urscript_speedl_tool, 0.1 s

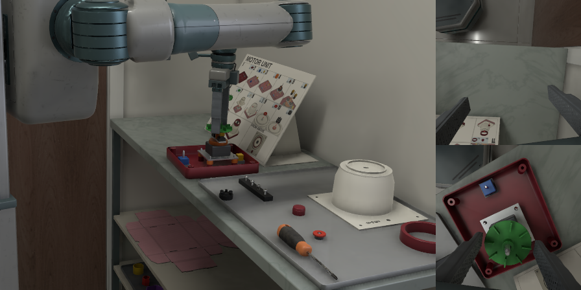R 27 433 1663, 0 100 0, 22 0 98, 84. L -189 287 1993, 0 100 0, -59 0 81, 128. Base. Camera 554, 2 28 96, 100 -5 0

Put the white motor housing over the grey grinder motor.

speedl(in_tool([-0.003, 0.006, -0.089, 0.00, 0.00, 0.00]), a=5) # right
rq_move(76) # right
speedl(in_tool([0.000, 0.000, 0.000, 0.00, 0.00, 0.00]), a=5) # left
rq_move(0) # left
set_base([0.000, 0.000, 0.00])
